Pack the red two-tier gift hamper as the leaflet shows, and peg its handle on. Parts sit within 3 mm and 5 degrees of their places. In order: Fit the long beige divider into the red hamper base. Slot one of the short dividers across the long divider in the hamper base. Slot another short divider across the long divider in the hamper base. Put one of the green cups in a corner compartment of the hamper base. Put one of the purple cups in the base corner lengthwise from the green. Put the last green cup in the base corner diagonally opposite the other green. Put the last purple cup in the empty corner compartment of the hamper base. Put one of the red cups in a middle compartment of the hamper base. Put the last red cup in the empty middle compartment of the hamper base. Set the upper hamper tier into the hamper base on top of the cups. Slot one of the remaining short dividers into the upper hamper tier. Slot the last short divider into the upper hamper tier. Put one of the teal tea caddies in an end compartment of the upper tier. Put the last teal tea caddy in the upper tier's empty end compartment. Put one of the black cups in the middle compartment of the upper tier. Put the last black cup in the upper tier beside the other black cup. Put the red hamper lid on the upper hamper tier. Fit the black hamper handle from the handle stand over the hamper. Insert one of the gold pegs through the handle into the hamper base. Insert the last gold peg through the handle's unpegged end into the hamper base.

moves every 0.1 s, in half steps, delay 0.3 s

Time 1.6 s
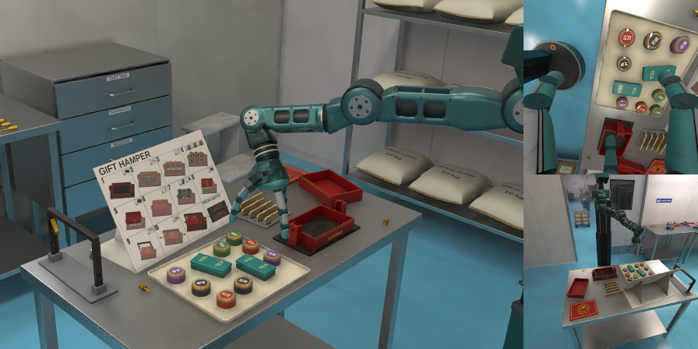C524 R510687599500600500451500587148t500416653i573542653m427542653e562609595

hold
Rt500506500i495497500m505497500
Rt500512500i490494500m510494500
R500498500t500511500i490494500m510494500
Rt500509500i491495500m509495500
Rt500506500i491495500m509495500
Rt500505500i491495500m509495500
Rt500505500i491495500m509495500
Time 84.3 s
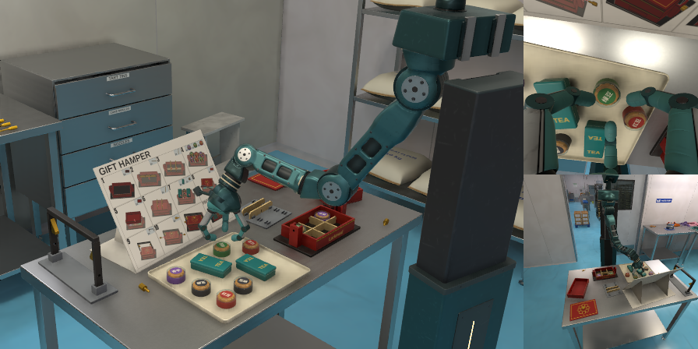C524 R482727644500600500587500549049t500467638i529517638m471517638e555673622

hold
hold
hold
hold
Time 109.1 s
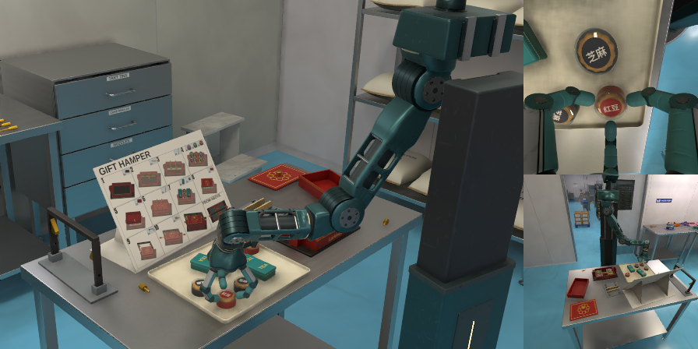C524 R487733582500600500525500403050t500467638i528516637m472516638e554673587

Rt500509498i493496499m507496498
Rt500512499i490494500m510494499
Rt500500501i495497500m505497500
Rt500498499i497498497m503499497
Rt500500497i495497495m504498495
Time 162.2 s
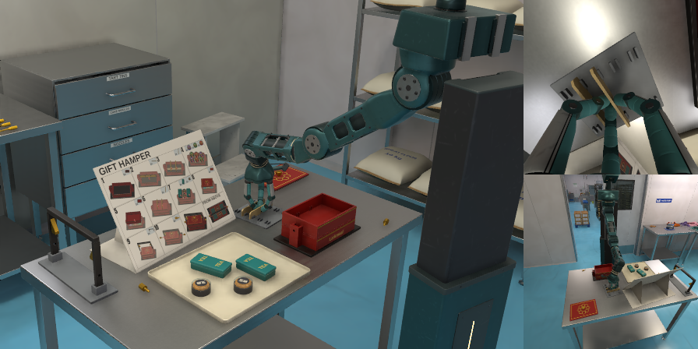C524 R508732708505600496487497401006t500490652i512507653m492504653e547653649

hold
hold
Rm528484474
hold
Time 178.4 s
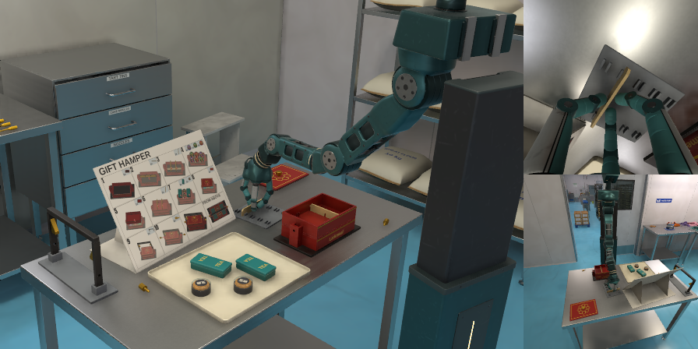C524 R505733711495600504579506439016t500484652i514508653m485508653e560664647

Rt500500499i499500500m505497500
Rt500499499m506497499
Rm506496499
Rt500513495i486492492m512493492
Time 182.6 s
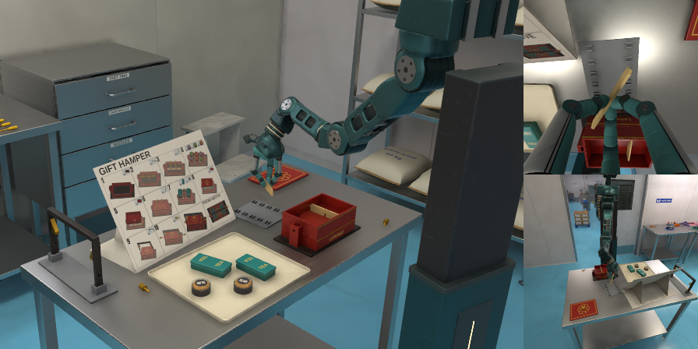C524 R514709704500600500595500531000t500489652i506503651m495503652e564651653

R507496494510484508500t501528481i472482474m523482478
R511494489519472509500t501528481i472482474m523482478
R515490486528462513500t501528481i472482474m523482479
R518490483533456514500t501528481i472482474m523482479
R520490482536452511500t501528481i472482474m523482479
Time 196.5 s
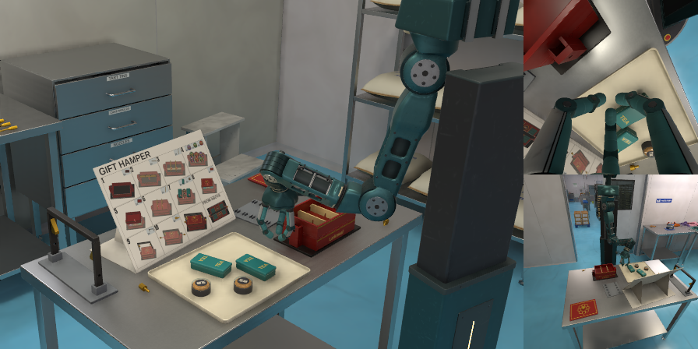C524 R518718635498600503470503405018t500483652i515509652m485509652e578674605

R496504493
hold
hold
Rt500499500
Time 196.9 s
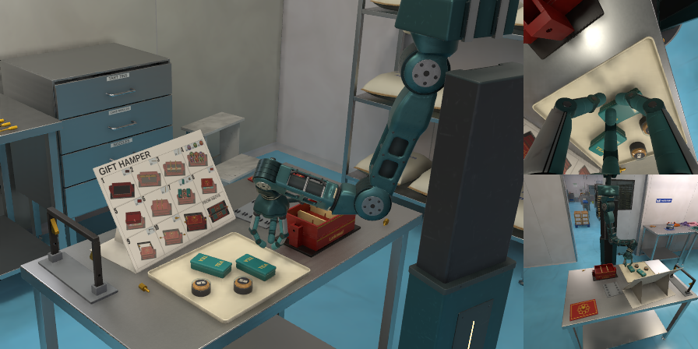C524 R514721630500600500478500403018t500483652i515509652m485509652e575673604

Rt500490503i508505503m492505503
Rt500469507i527516507m473516507
Rt500450504i546527504m454526504
Rt500448498i549528497m451528497
Rt500463494i535520493m465520493
Rt500478494m481511494
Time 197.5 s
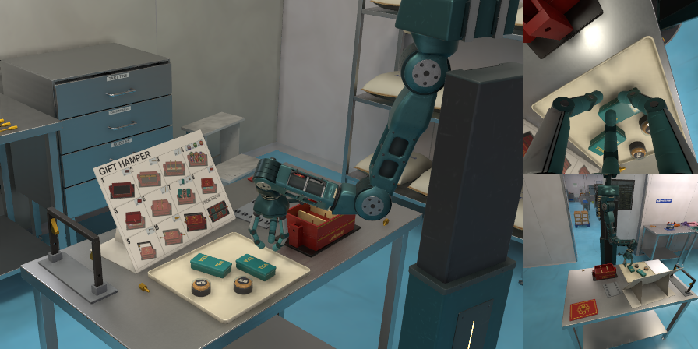C524 R514721630500600500477500403027t500477654i519511654m482511654e575673604

hold
hold
hold
Rt500501500
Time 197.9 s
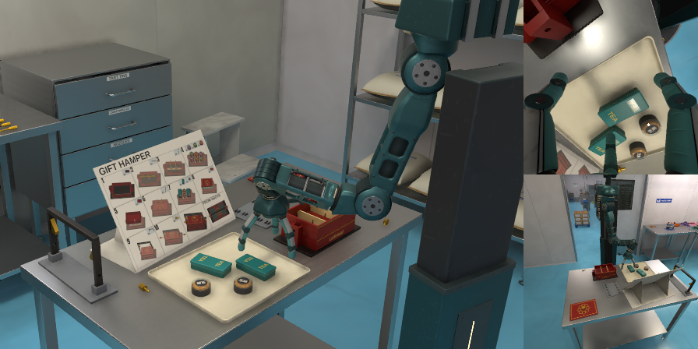C524 R514721630500600500477500403146t500418654i570541653m430541653e575673604

R500500500500498500500t500508500i497498500m503498500
R498498494499498498500t500513500i492496500m508496500
R495496491t500513500i489494500m511494500
R495496489497500497500t500510500i490494500m510494500
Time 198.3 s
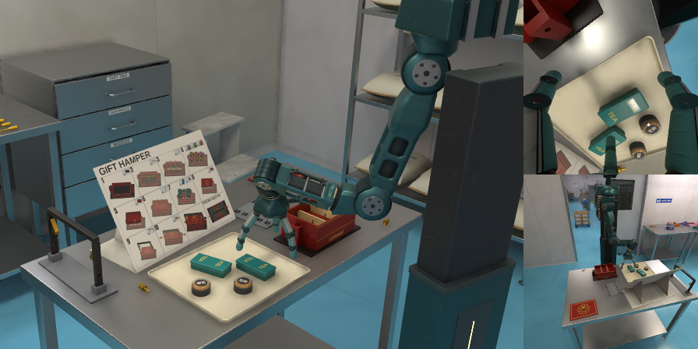C524 R514721630500600500477500403148t500414652i572542652m427542652e575673604

R494496487t500506500i490494500m510494500
R494496487497498497500t500505500i490494500m510494500
R495498489497498497500t500504500i490494500m510494500
R495498489497498497500t500506500i490494500m510494500
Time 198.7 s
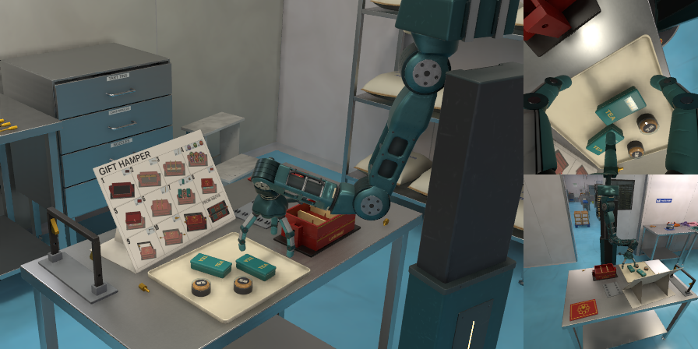C524 R514720628501600499478499402126t500429652i562536653m438536653e574673604

R494498487495498497500t500507500i490494500m510494500
R494500487495500495500t500508500i490494500m510494500
R495500489497500495500t500509500i490494498m510494499
R495502489497500497500t500509500i490494494m510494494
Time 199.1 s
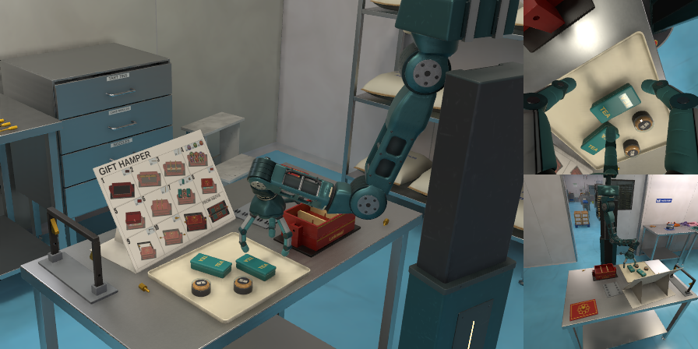C524 R512720625504600497480498402104t500435652i550529653m449529653e571672604

R495504489495500497500t500509500i496498498m504497499
R495504489497498497500t500509500i497498496m504498495
R495504489497498497500t500512494
R495504489t500505499i491495496m509495496
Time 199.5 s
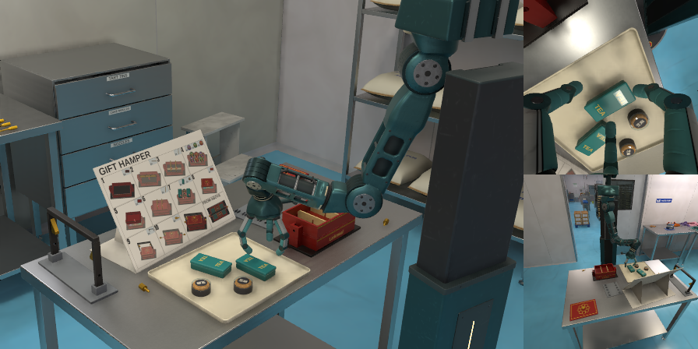C524 R511720623507600494480495402078t500446652i538522650m462522651e569672603

R495506489499498498500t500500501i500500499m500500499
R495506489499498498500t500502497
R495506489498498499500t500510497i493496498m507496498
R495508491498498499500t500502497i502501500m498501500
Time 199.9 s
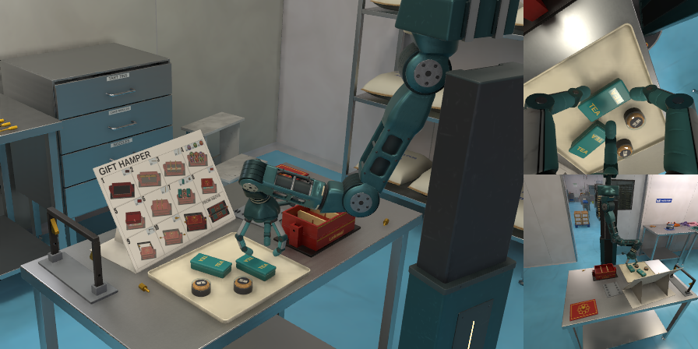C524 R510721620509599491480493402063t500458649i534519646m467519646e567671603

R496508493t500500498
R499508496i505503501m495503501
R500508500
R501508502
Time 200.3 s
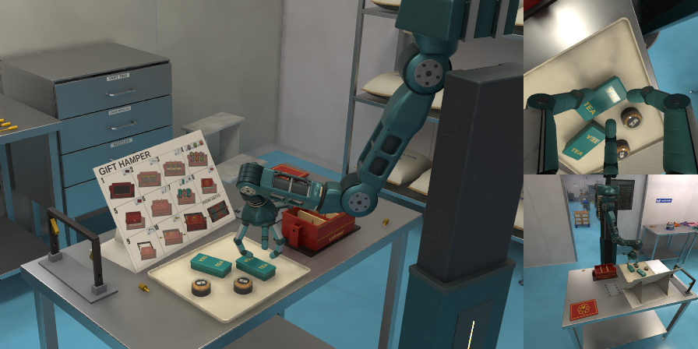C524 R509722618511599490482492402054t500463648i529517645m470517645e565670603

R500508500
R500506500
R500506500
R500506500
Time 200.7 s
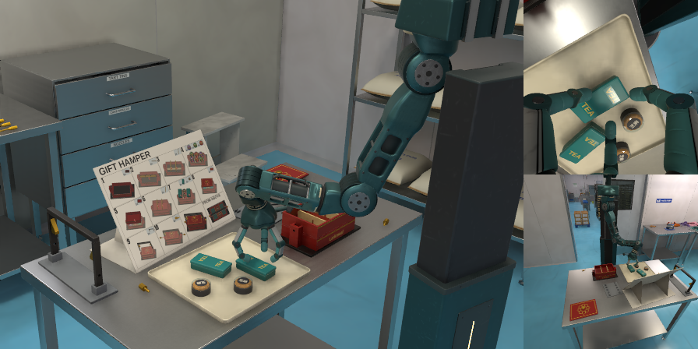C524 R509724617511599490482492402062t500461646i534520646m466520646e565670603

R500504500
R500502500
hold
hold
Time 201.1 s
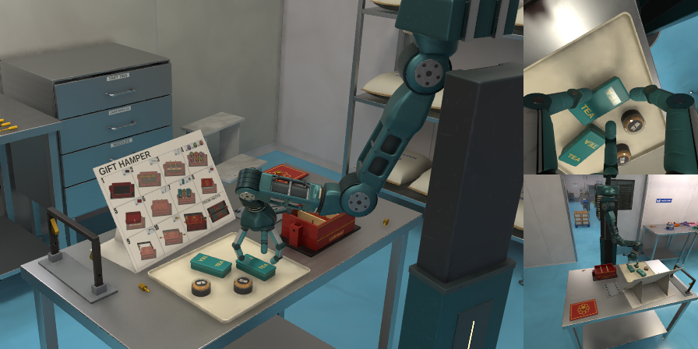C524 R509726617511599490482492402063t500460646i534520646m466520646e565670603

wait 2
R502514499500498500500
R502526499
R500524500
R500516500
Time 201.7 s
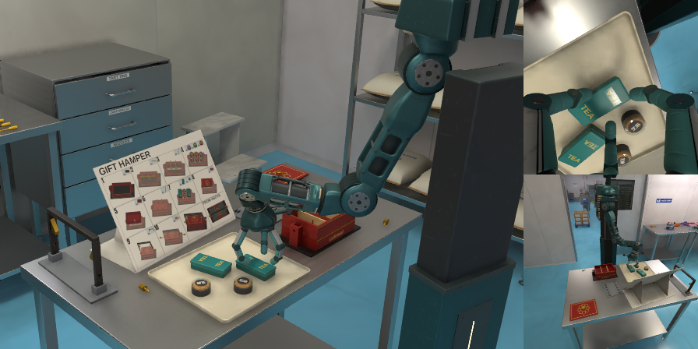C524 R509726617511599490482492402063t500460646i534520646m466520646e565670603

R500508500
hold
hold
Rt500502498i498499496m502499496
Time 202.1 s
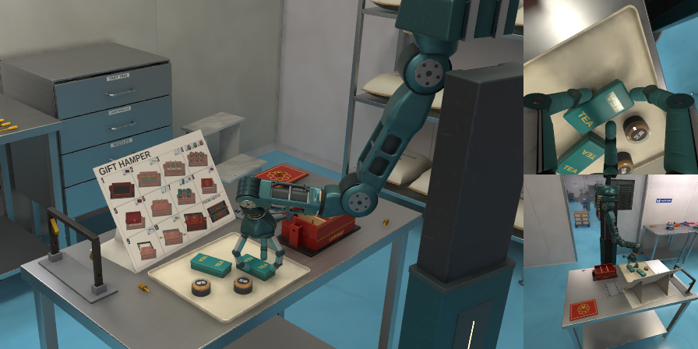C524 R509731617511599490483492402063t500460646i534520646m466520646e565671602

Rt500507493i493496490m507496490
Rt500512491i490494491m510494491
Rt500509494i495497497m506497497
Rt500501502i500500503m501499502
Rt500500504i499500503m505497501
Rm507496499
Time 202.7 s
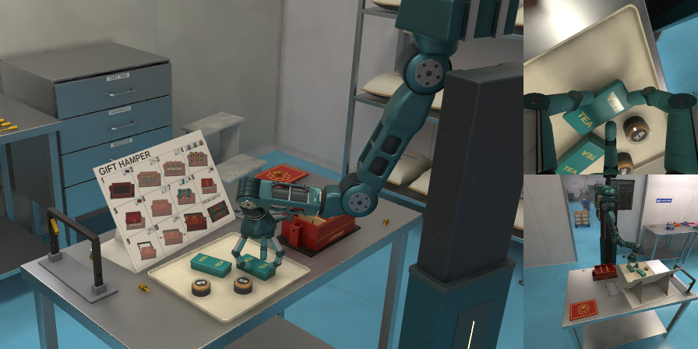C524 R509731617511599491483492402050t500466640i528516638m470517639e565671602

Rt500502499i496498497m508496495
Rt500503497
Rt500504497i498499497
hold
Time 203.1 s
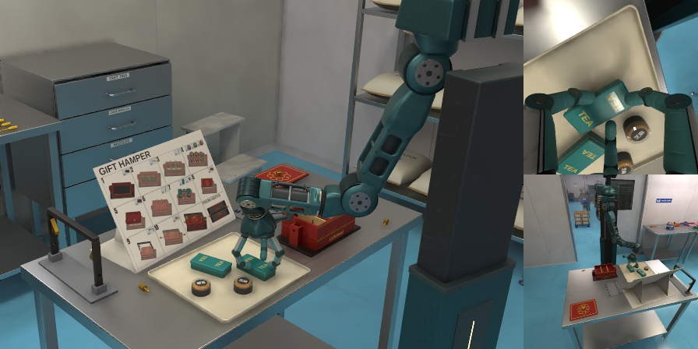C524 R509731617511599491483493402050t500466643i526515641m470518642e565671602

R500498500
R500484500
R503468503
R514458523m505497498
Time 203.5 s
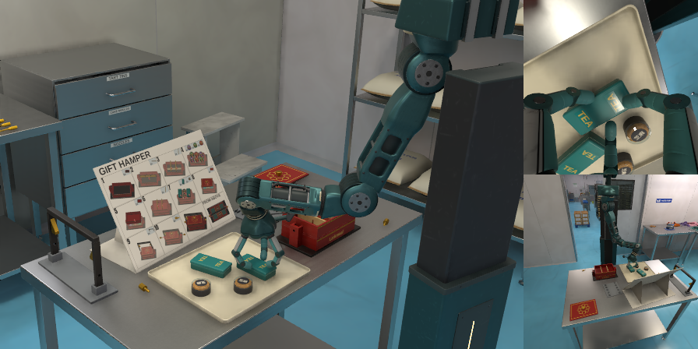C524 R509731617511599491483493402048t500465642i523513637m470517640e565671602

R530454544501500498500
R547448566
R559442581503500497500
R565442588505500497500
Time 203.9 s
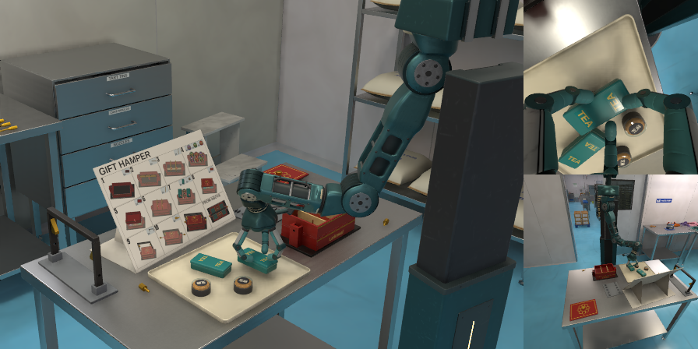C524 R510725619511599490483492402048t500464642i523513637m471517640e567671603

R568446589507502494500
R572452590512506491500
R574458590516508490500
R576472591518506489500
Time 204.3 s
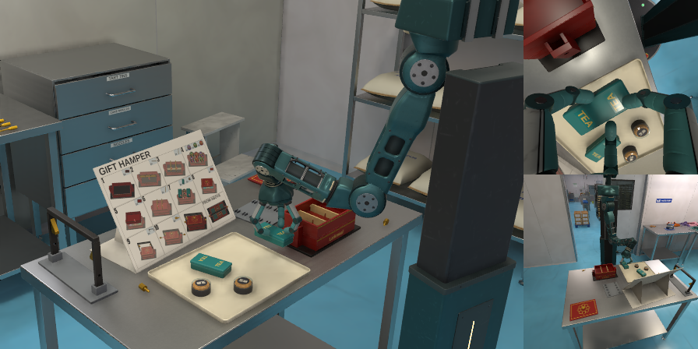C524 R522713636513599493483495402048t500464642i523513637m470517640e573673607

R581484592516504490500
R585492591512502492500
R584496589509502494500
R578500581505500495500t500506497m505496498
